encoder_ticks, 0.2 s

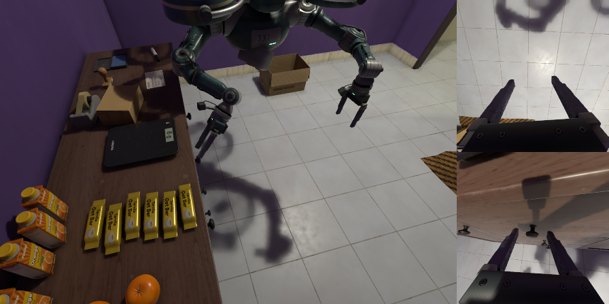R joints 75 42 -94 87 -140 95 146, 436 -345 699, 27 -63 -73, -94 -3 -33, 61. L joints 60 48 -59 76 69 -92 120, 396 296 672, 1 -1 -100, -99 -13 -1, 80. Torso joints 356. Camera 993 -359 1343, -62 14 -77, 24 97 -2
2905,2524,979,3037,460,3125,3704,61,2732,2591,1376,2917,2836,1000,3418,80,356

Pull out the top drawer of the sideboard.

2884,2525,975,2986,448,3071,3688,47,2731,2591,1376,2917,2836,1001,3418,80,356
